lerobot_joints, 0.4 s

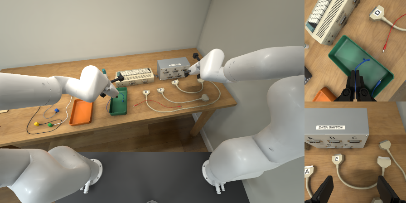R joints 8 6 -2 130 12 12 -16, 627 -276 150, 52 10 -85, 19 -98 0, 89. L joints 33 -17 -22 153 -15 21 -22, 471 239 122, 36 -8 -93, -68 -71 -20, 2. Camera -28 0 718, 59 0 -80, 0 -100 0
{"right_j1.pos": 7.8, "right_j2.pos": 5.8, "right_j3.pos": -1.9, "right_j4.pos": 130.1, "right_j5.pos": 12.1, "right_j6.pos": 12.5, "right_j7.pos": -16.0, "right_grip.pos": 100, "left_j1.pos": 33.0, "left_j2.pos": -17.0, "left_j3.pos": -22.4, "left_j4.pos": 153.1, "left_j5.pos": -15.1, "left_j6.pos": 21.3, "left_j7.pos": -22.4, "left_grip.pos": 2}

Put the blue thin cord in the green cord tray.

{"right_j1.pos": 7.8, "right_j2.pos": 5.8, "right_j3.pos": -1.9, "right_j4.pos": 130.1, "right_j5.pos": 12.2, "right_j6.pos": 12.5, "right_j7.pos": -16.1, "right_grip.pos": 100, "left_j1.pos": 41.1, "left_j2.pos": 0.2, "left_j3.pos": -29.2, "left_j4.pos": 146.9, "left_j5.pos": 4.1, "left_j6.pos": 10.2, "left_j7.pos": -44.2, "left_grip.pos": 0}
